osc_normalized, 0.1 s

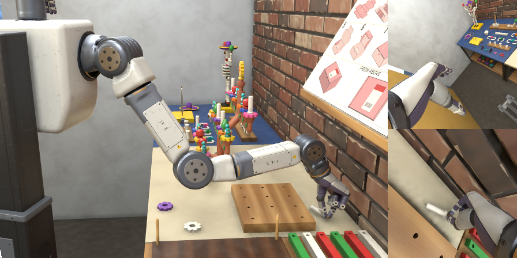R 262 -763 21, -11 8 -99, 51 -85 -13, 0, tips 15 39 124, 16 56 125, 6 44 66, -10 40 59, -21 39 54. L 548 300 587, 0 0 -100, -100 0 0, 96, tips 15 12 123, 21 -106 124, 4 -106 125, -13 -107 122, -28 -104 102. Base. Camera -920 -696 601, 93 26 -28, 27 -96 -1

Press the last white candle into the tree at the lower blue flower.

[0.001, -0.010, 0.000, -0.019, -0.009, 0.000, 1.00, 0.000, 0.000, 0.000, 0.000, 0.000, 0.000, 0.000, 0.000, -0.006, 0.000, 0.000, 0.000, 0.000, 0.000, 0.000, 0.000, 0.000, 0.000, 0.000, 0.000, 0.000, -1.00, 0.000, 0.000, 0.000, 0.000, 0.000, 0.000, 0.000, 0.000, 0.000, 0.000, 0.000, 0.000, 0.000, 0.000, 0.000, 0.000, 0.000, 0.000]
